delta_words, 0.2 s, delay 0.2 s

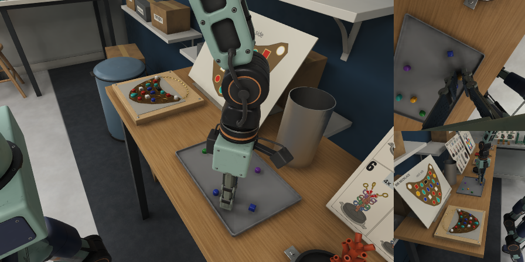R 75 459 340, 0 100 0, -33 0 -94, 13. Base. Camera 489, 1 63 77, 100 -2 0

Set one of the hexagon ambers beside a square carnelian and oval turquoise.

R left 2 up 25 away 4 tipaway 0 close 13 B500500500
